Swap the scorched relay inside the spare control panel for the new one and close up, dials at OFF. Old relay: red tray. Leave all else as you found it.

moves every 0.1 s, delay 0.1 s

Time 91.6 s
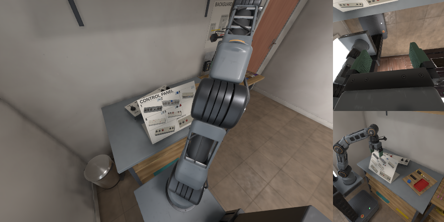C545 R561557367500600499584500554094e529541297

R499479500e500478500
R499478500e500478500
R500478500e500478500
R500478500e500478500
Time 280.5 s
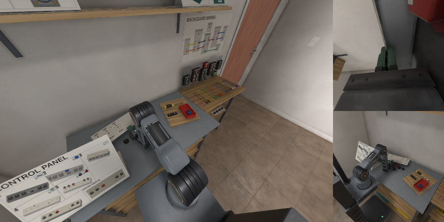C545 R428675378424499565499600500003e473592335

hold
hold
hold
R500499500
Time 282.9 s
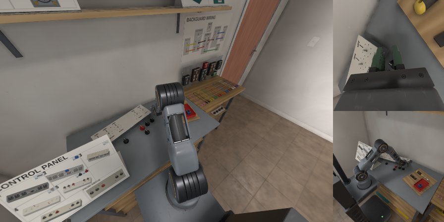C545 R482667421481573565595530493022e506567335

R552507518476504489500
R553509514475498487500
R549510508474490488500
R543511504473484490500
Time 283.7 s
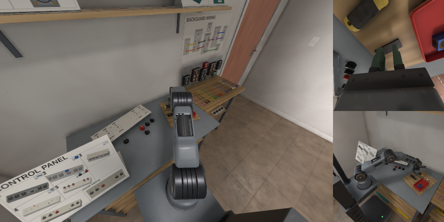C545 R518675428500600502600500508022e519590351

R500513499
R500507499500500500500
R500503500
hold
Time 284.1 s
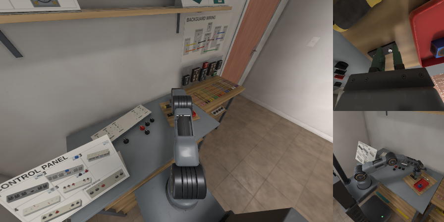C545 R518680428500600500599500510022e519593351

hold
hold
hold
R502506495
R503513491
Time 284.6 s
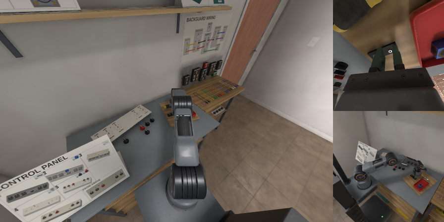C545 R518680428500600500600500510022e519593351

R503516493
R501513498
R500508499
R500503500
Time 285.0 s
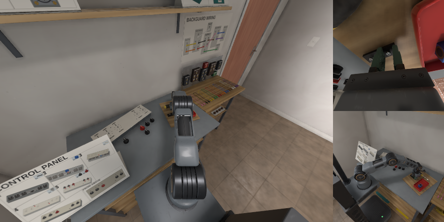C545 R519686425500600500600500510022e519593352

hold
hold
R500501500
R500500500500500500478
R500499500
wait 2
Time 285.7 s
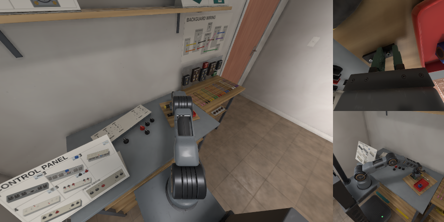C545 R519686425500600500599500510022e519593352

hold
hold
hold
hold
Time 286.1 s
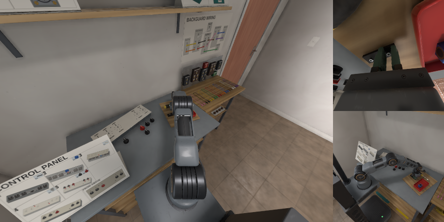C545 R519685425500600500599500510010e519593352

hold
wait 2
R500495500
R499489499500499500500
R492482497500494500500
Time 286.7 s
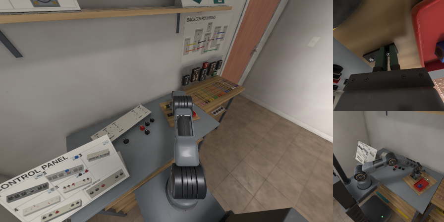C545 R519683425500600500599500511009e519592351

R483479494500486500500
R469482490500474500500
R457488487500465500500
R451492485500460500500
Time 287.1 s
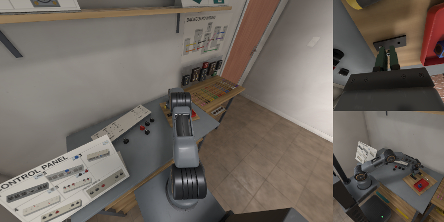C545 R505676421500600500587500549009e514584348

R450493484500459500500
R450493484500459500500
R451493484500459500500
R451492484500459500500
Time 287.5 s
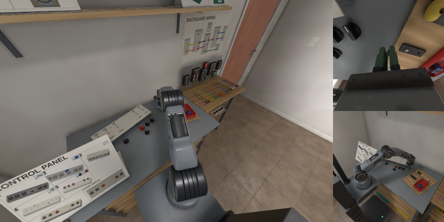C545 R487674415500600500551500586009e504579344

R451492484500459500500
R450493484500459500500
R450493484500459500500
R451493484500459500500
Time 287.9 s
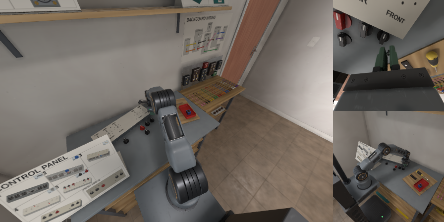C545 R467670408500600500494500600009e494578340

R451492484500459500500
R451493484500459500500
R452494484500460500500
R461500488500468501500
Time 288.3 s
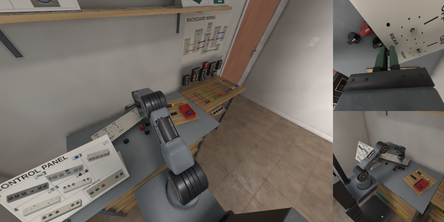C545 R446668401501600500439500580009e485579336

R474506492500478501500
R487508496500488500500
R495505499
hold
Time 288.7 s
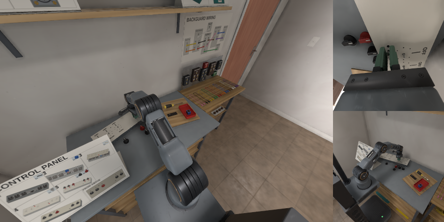C545 R439670399500600500424500565009e481582336

R501501500
hold
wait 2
R500504499
R501508499
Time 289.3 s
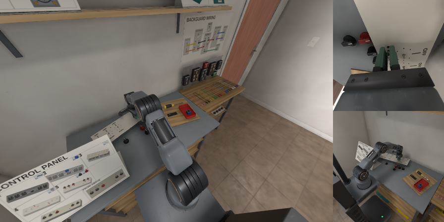C545 R439670399500600500424500565009e481582336

R501510499
R500508500
R500506500
R500504500
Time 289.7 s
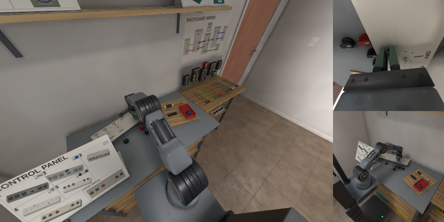C545 R439674399500600500424500565009e480584336

hold
hold
hold
R500501500
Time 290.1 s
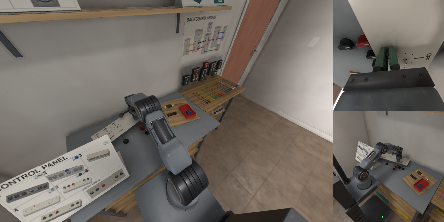C545 R439675399500600500424500565009e480584336

R500502500500504500500
R500502500500524500500
R500502500500546501500
R500502500499558501500
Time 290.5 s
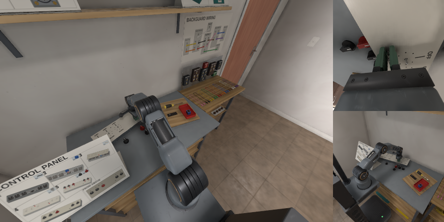C545 R439675399500600500449500586010e480584337

R500502501499561500500
R500502501499561500500
R500502501499561500500
R500502501499561500500
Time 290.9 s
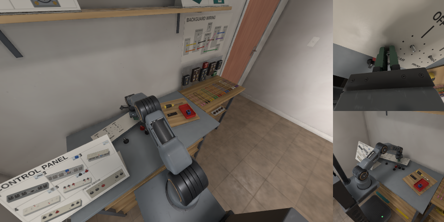C545 R439675399500600500522500598010e480585337

R501502501500561500500
R501502501500561501500
R501502501500561501500
R501502501499561500500
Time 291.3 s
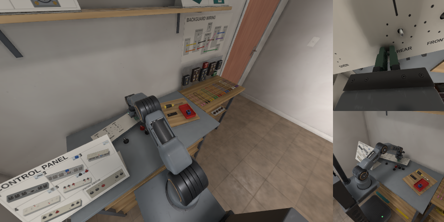C545 R439675399500600500589500546010e480584337

R501502501499561500500
R502502501499561500500
R502502501500561500500
R502502500500561500500
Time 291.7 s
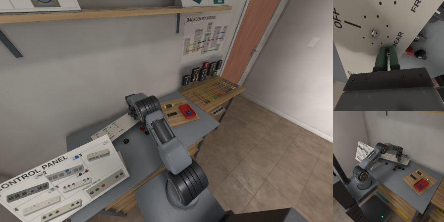C545 R440675399500600500593500463010e481585337

R502502500500561500500
R502502500500561500500
R501502500500561500500
R501502500499561501500
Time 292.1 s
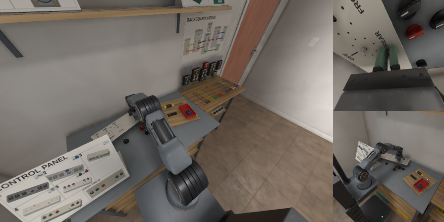C545 R440675399500600500521500402010e481584337

R501502499499561501500
R501502499499561500500
R501501499499557499500
R501500500499537500500
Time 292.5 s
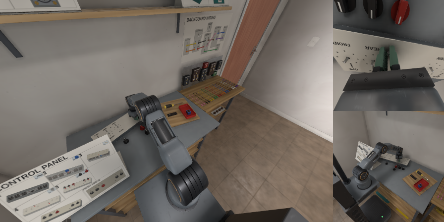C545 R440675399500600500441500419010e481584337

R501499500500516500500
R501498500
hold
hold
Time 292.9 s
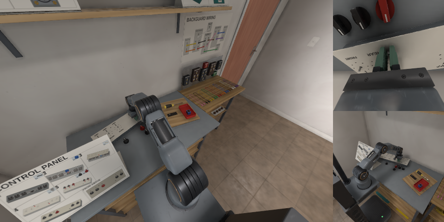C545 R440675399499600500430500428010e481584336

R501498500500500500510
R501498500500500500508
hold
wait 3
R500500500500486499500
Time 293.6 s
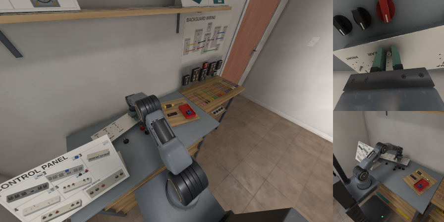C545 R440674399500600500430500428018e481584336

R499499501500463499500
R499499501500445500500
R499500501500438500500
R500500500501437500500
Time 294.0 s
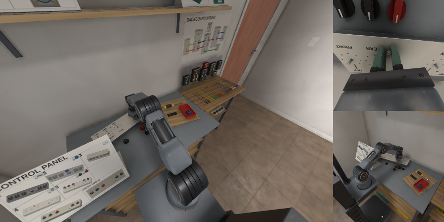C545 R440674399500600500479500402018e481584337

R500500500501438500500
R500500500500438500500
R500500500500437500500
R500500500501437500500
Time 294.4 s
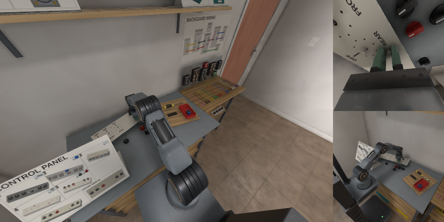C545 R439674399500600500563500423018e481584337

R501500500501437500500
R501500500500437499500
R500500500500438499500
R499500500501438500500
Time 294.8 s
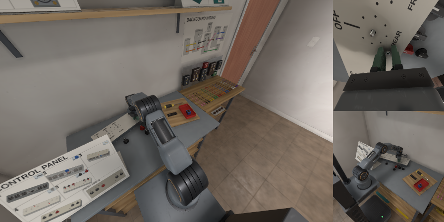C545 R440674399500600500600500502018e481584337

R500500499501438500500
R500500500500437500500
R500500500500437499500
R500500500501438500500
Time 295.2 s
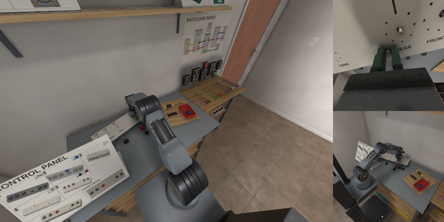C545 R440674399500600500552500586018e481584337

R500500500501438500500
R500500500500438500500
R500500500500437499500
R500500500501437500500
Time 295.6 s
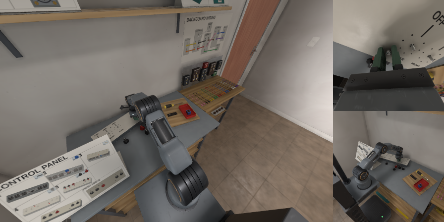C545 R439674399500600499476500597018e481584337

R500500500501438500500
R501500500501438500500
R500500500501437500500
R500500500501437500500
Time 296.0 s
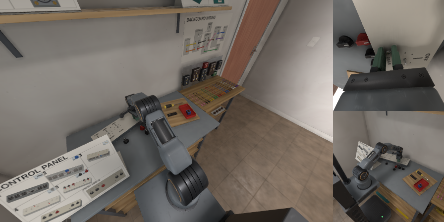C545 R440674399500600500409500542018e481584336

R500500500500438499500
R500500500500451499482
R500500500500475500500
hold
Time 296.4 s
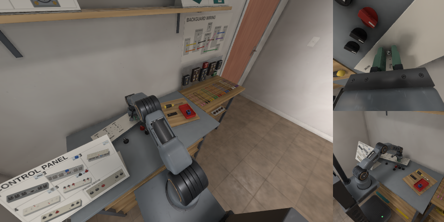C545 R440674399500600500405500467018e481584337

hold
R500500500500500500500
hold
hold
